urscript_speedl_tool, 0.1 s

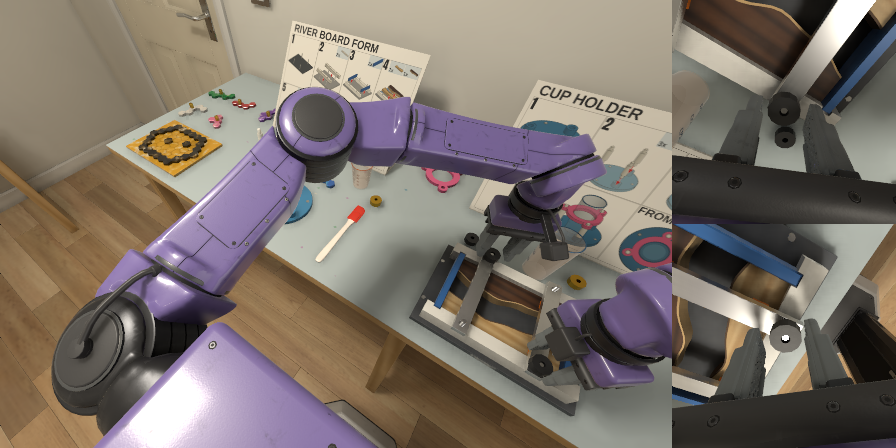R 318 466 106, -1 100 0, 4 0 -100, 38. L 308 467 306, 0 100 1, -97 0 23, 39. Base. Head 34 52. Camera 546, 0 78 62, 100 0 0

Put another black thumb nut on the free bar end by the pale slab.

speedl(in_tool([0.184, -0.065, -0.024, 0.00, 0.00, -0.29]), a=5) # right
rq_move(125) # right
speedl(in_tool([-0.157, 0.029, 0.034, 0.01, -0.01, -0.28]), a=5) # left
rq_move(124) # left
set_base([0.000, 0.000, 0.00])
set_head([0.00, 0.00])
